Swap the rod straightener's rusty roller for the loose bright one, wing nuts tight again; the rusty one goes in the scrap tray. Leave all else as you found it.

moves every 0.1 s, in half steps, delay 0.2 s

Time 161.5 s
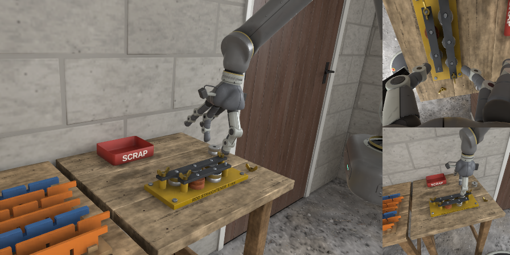C518 R521577464490599498454497589072t500451676i530624657m500547678r470624657e600444445

R440498411500536493500
R441498410498538496500
R442500413498536496500
R444502419498534496500
R454508433500528497500
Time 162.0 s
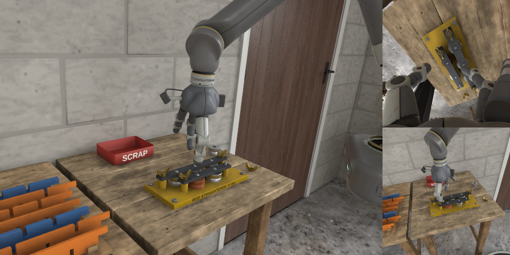C518 R504576439498600501486499599072t500451676i530624657m500547678r470624657e586450437

R467516453498520499500
R482518470497512500500
R494516488
R498512499
R500508500
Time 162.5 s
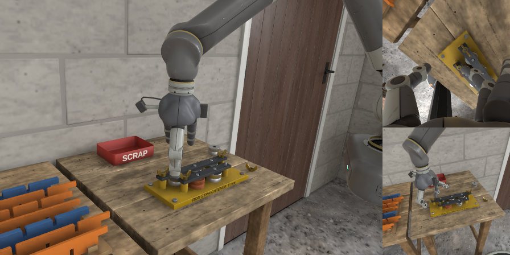C518 R496580428500600500503500600072t500451676i530624657m500547678r470624657e577455433

R500506500
hold
hold
hold
hold
hold
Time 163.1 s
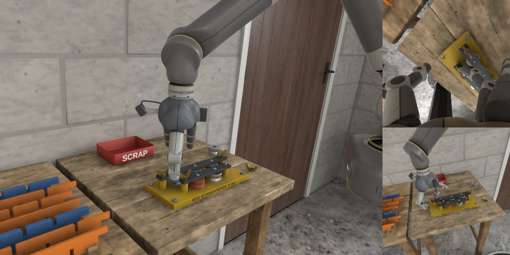C518 R496582428500600500503500600072t500451676i530624657m500547678r470624657e577455433

R502512501
R502524501
R500534500
R500534497
R500522486
R504506473
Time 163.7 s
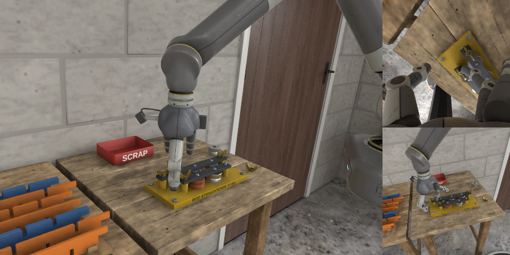C518 R496588427500600500503500600072t500451676i530624657m500547678r470624657e573458433

R511500471
R514500476e507494497
R520500482500502500500m500495500
R524498490m500495500
R533498499m500495500
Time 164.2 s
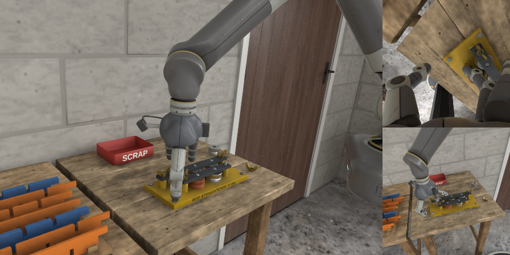C518 R499589421500600500503500600074t500451676i530624657m500549678r470624657e574457431

R540500509
R539500532
R524500553m500501501
R489500558m500504501
R458502546m500506501
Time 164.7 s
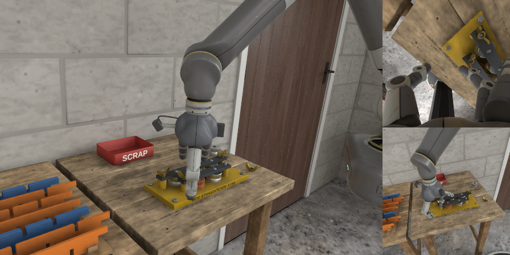C518 R508589427500600500503500600066t500451676i530624657m500541678r470624657e580453433

R440502509m500507501
R443500470m500506500
R479498443
R519498438m500499499
R552498468m500496499
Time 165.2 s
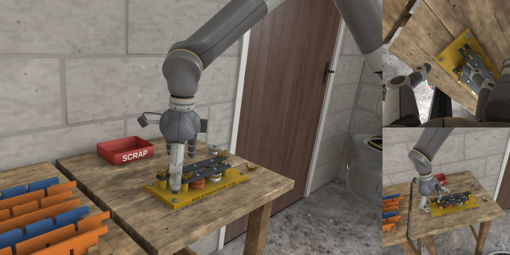C518 R497589426501600500504500600077t500451676i530624657m500552679r470624657e573458433

R564498506m500493500
R543500543m500495500
R511502564m500498500
R467502550m500502500
R441502522m500504500
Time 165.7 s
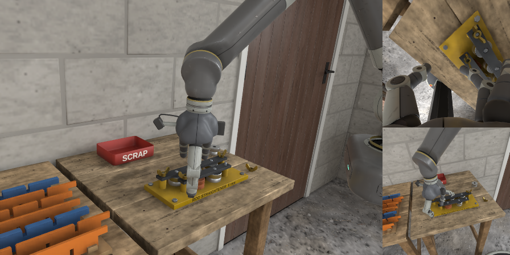C518 R507588429500600500503500600067t500451676i530624657m500542678r470624657e580453433

R445500478m500504501
R468498445m500502500
R511498442
R549498459e530480492
R562498499m500495500
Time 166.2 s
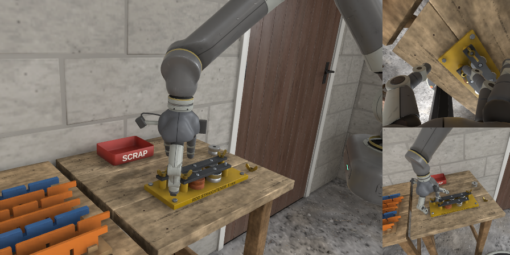C518 R498589423500600500504500600076t500451676i530624657m500551678r470624657e574457431

R554500538m500495500
R516502560m500498500
R475502560
R446502528m500504501
R440500487m500505501
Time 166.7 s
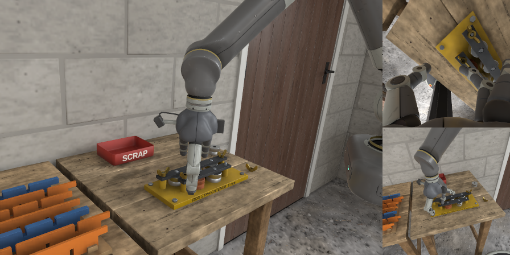C518 R505588431500600500503500600067t500451676i530624657m500542678r470624657e579454435

R466500451m500503500
R502500438
R540498457m500497500
R562498488m500494500
R555498529m500494500
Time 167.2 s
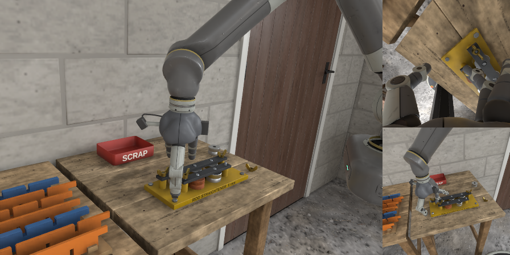C518 R500588422500600500503500600076t500451676i530624657m500551678r470624657e576456431

R530500558
R485502560m500501500
R450502540m500504500
R442502496m500505500
R454500458m500504500
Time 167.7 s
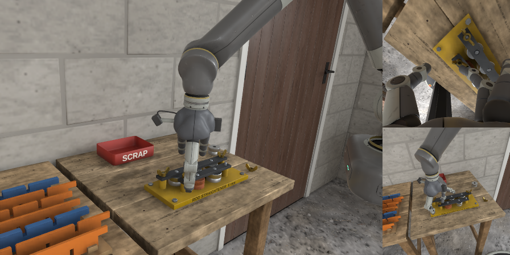C518 R504588431500600500504500600067t500451676i530624657m500542678r470624657e580454434

R495498441
R534498448
R558498484m500496500
R557500523
R533500543
